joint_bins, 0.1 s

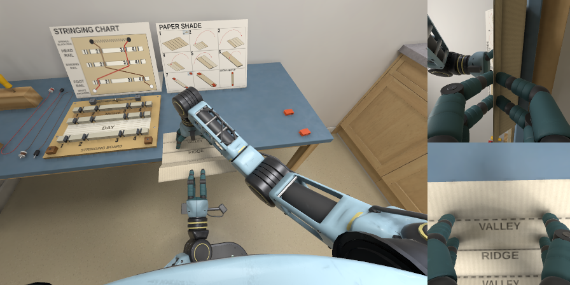R joints 42 -11 -35 68 12 -103 127, 528 13 874, 12 0 -99, 1 -100 0, 112, tips 19 -66 131, 19 66 131, -19 67 131, -19 -66 130. L joints -21 12 -52 99 57 54 -66, 371 12 893, 98 -9 19, 19 -1 -98, 0, tips 19 2 128, 19 -10 130, -19 -10 129, -19 2 128. Torso joints 716. Base. Camera 122 -10 1407, 59 -8 -81, -13 -99 0

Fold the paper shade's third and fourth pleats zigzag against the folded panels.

128 128 128 128 128 128 128 255 128 128 128 128 128 128 128 128 128 128 128 128 115 108 143 143 163 102 81 0 128 128 128 128 128 128 128 128 128 128 128 128 128 128 128 128
